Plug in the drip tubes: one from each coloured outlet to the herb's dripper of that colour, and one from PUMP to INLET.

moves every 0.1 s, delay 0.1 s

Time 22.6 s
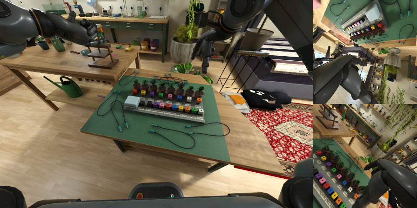C548 R546555354499600500498500600071t517487622i529605624m506544575r487540567e612547285 L435535371523493597431429511071t517513622i529395623m506457575r487460567e376534248 E499547

L462550482487508534500
L458547480486507531500
L457542478485505527500
L457536477485504524500
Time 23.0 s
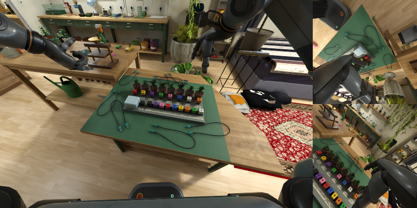C548 R546554354499600500498500600071t517487622i529605624m506544575r487540567e612547285 L418556362530524592473409532071t517513622i529395623m506457575r487460567e376532243 E499547

L459530477485503520500
L463524478486501517500
L468519480488501514500
L474514483490501511500
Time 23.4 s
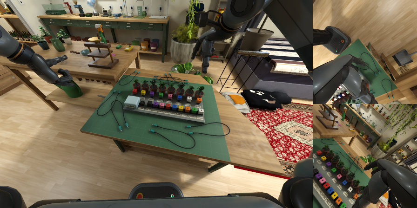C548 R546554354499600500498500600071t517487622i529605624m506544575r487540567e612547285 L401569352524549584499414550071t517513622i529395623m506457575r487460567e377531240 E499547

L481510487492500507500
L488507491494499505500
L494503496
hold
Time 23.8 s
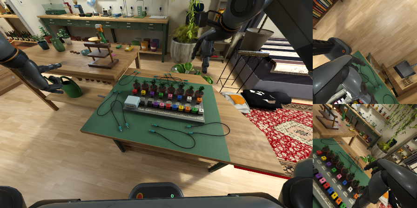C548 R546554354499600500498500600071t517487622i529605624m506544575r487540567e612547285 L394572348520557579505418558071t517513622i529395623m506457575r487460567e377530239 E499547

L500500500500500500500
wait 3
R500501499499502500500
R500504498498505501500e500495499
R500507497496509502500e501490497
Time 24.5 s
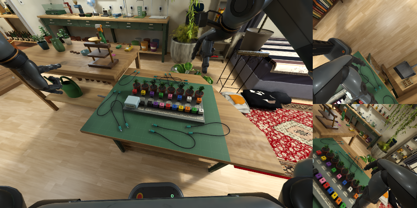C548 R545555354499600499500501600071t517487622i529605624m506544575r487540567e612546285 L394572348520558579505419558071t517513622i529395623m506457575r487460567e377530239 E499547

R501510496494514503500e500486497
R504512495493519504500e500484496
R508514494492524504500e501482494
R512515494492528504500e501479492
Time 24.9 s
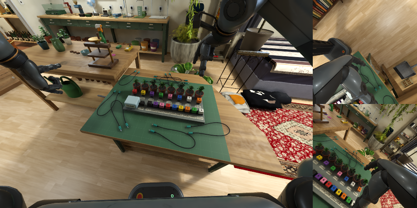C548 R546559352493599491524511596071t517487622i529605624m506544575r487540567e612539283 L394572348520557579505418558071t517513622i529395623m506457575r487460567e377530239 E499547

R517515494493532504500e502480490
R523515492494535504500e503481487
R527515491495538504500e503482486
R530514491496539504500e503483485
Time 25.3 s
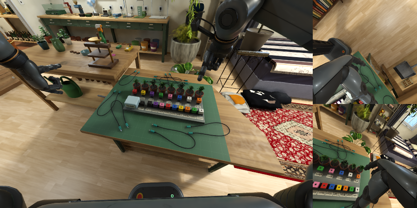C548 R554566348480597488566522572071t517487622i529605624m506544575r487540567e614531277 L394572348520558579505418558071t517513622i529395623m506457575r487460567e377530239 E499547

R531512490496538503500e503485485
R532510489497538502500e503488485
R530509488498535501500e503491486
R527508489498530501500e503493487
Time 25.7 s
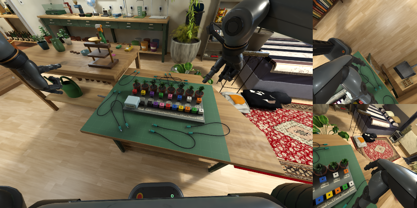C548 R568571344471596497593529524071t517487622i529605624m506544575r487540567e615525270 L394572348520558579505419558071t517513622i529395623m506457575r487460567e377530239 E499547

R523507490499526500500e503494489
R517505491499520500500e502496492
R511504494499513500500e501498495
R505502497499507500500
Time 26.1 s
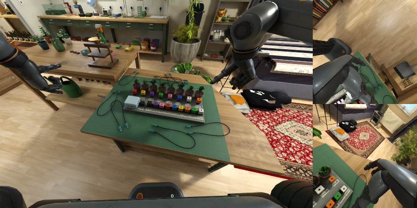C548 R577574340471595506595530489071t517487622i529605624m506544575r487540567e616524266 L394572348520557579505418558071t517513622i529395623m506457575r487460567e377530239 E499547

hold
R500500500
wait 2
R499500500
R495504501500501502500
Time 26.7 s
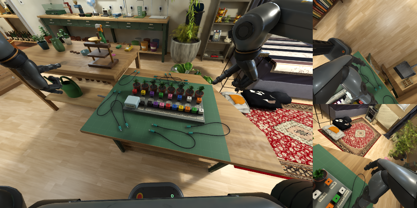C548 R577574340471595507594530485071t517487622i529605624m506544575r487540567e616524267 L394572348520557579505418558071t517513622i529395623m506457575r487460567e377530239 E499547

R485510501500504505500
R472518502500508510500
R460525502499512515500
R450531499497517518500e494505517 L500500500
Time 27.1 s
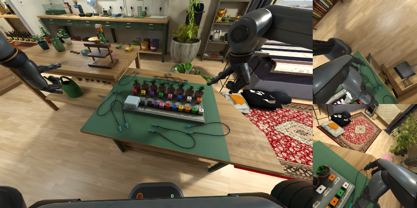C548 R568580341462592510589540477071t517487622i529605624m506544575r487540567e615525271 L394572348520557579505418558071t517513622i529395623m506457575r487460567e377530239 E499547

R441534496494524521500e492506520
R435534492489530523500e490509523
R432534488484536523500
R434531486479540521500
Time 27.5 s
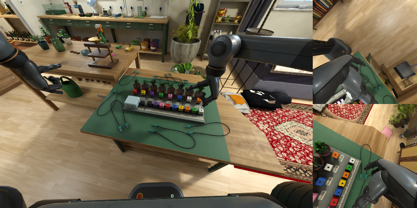C548 R541594339441578519558558442071t517487622i529605624m506544575r487540567e611529281 L394572348520558579505418558071t517513622i529395623m506457575r487460567e377530239 E499547

R436529484474543519500
R441526484469543515500e489520521
R448523485467541511500
R456520487467538507500
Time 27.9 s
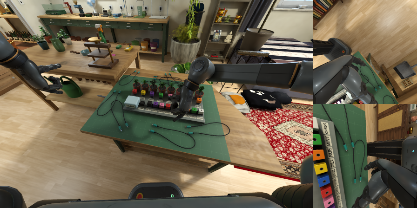C548 R514606333438573529494532406071t517487622i529605624m506544575r487540567e605538291 L394572348520558579505419558071t517513622i529395623m506457575r487460567e377530239 E499547

R465518489470533505500
R473515492474527503500
R481511494480520501500
R489507496487513500500
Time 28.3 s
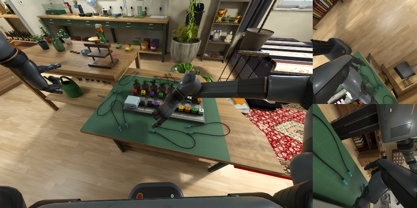C548 R500614329446581523450491414071t517487622i529605624m506544575r487540567e602546295 L394572348520558579505418558071t517513622i529395623m506457575r487460567e377530239 E499547

R495503498
R499501499499501501500
hold
hold
